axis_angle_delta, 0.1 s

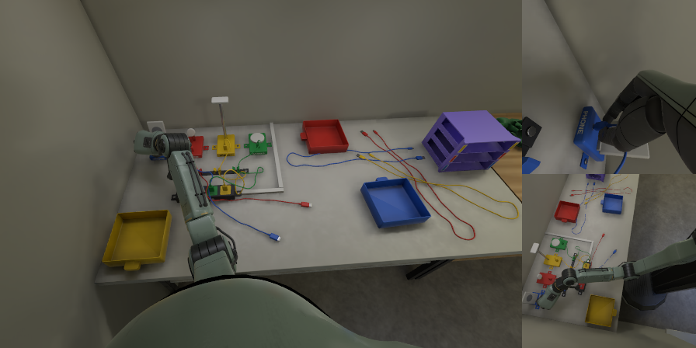R 837 163 57, 65 -11 -75, 35 92 17, 0, tips 18 43 149, 21 72 151, 8 54 77, -13 51 68. Base. Head -17 51. Camera 102 -22 720, 60 -18 -78, -29 -96 0

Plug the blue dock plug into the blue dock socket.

position: 0.0 0.0 -0.2; rotation: 0.17 0.98 -0.05 0.3; gripper: 0.0; thumb: 0.2 0.7 -0.2; index: 0.1 -0.9 -0.2; middle: 0.0 0.0 0.0; ring: 0.0 0.0 0.0
base: 0.0 0.0 0.0
head: 0.2 0.0
